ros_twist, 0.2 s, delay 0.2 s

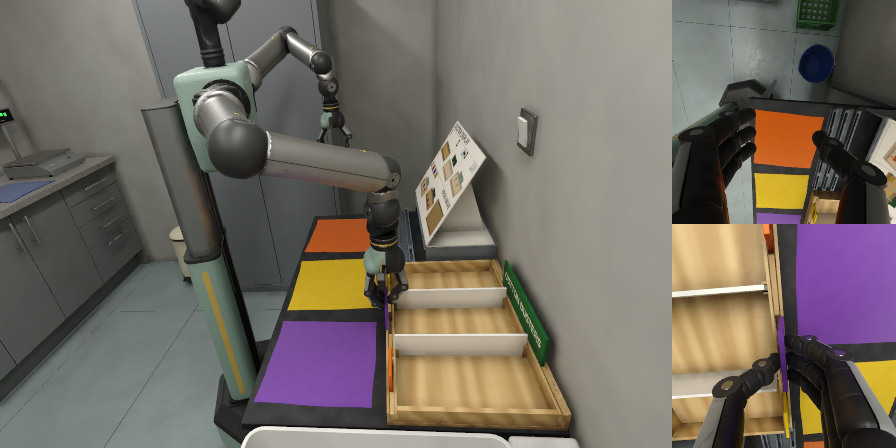R 385 -506 109, -2 1 -100, -96 27 2, 1, tips 0 -10 144, 23 9 146, 0 8 147, -23 8 147. L 401 233 271, 0 0 -100, 96 -27 0, 65, tips 0 42 145, 23 -40 147, 0 -40 147, -23 -40 147. Base. Camera 216 -1206 682, 9 89 -45, 98 -16 -11

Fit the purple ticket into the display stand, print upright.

right_twist: {linear: {x: 0.013, y: 0.007, z: -0.014}, angular: {x: -0.03, y: -0.05, z: 0.04}}
right_gripper: {position: 0.000}
right_thumb: {thumb_x: 0.000, thumb_y: 0.000, thumb_z: 0.000}
right_index: {index_x: 0.000, index_y: 0.000, index_z: 0.000}
right_middle: {middle_x: 0.000, middle_y: 0.000, middle_z: 0.000}
right_ring: {ring_x: 0.000, ring_y: 0.000, ring_z: 0.000}
left_twist: {linear: {x: 0.000, y: 0.000, z: 0.000}, angular: {x: 0.00, y: 0.00, z: 0.00}}
left_gripper: {position: 0.064}
left_thumb: {thumb_x: 0.000, thumb_y: 0.000, thumb_z: 0.000}
left_index: {index_x: 0.000, index_y: 0.000, index_z: 0.000}
left_middle: {middle_x: 0.000, middle_y: 0.000, middle_z: 0.000}
left_ring: {ring_x: 0.000, ring_y: 0.000, ring_z: 0.000}
cmd_vel: {linear: {x: 0.000, y: 0.000}, angular: {z: 0.00}}
